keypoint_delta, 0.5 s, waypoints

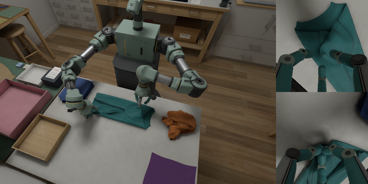R -309 845 452, 8 97 25, 29 -26 92, 1, tips 0 -9 143, 7 4 142, -8 4 142. L 20 787 484, -7 98 -20, -29 -21 -93, 37, tips 0 27 147, 23 -13 147, -23 -13 147. Base. Camera 863, 0 81 59, 100 0 0

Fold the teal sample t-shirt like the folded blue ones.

R493465496487507457498505494t500520486i473485476m527485477 L500500500501501504499499496t500499500i500500500m500500500 B500500500
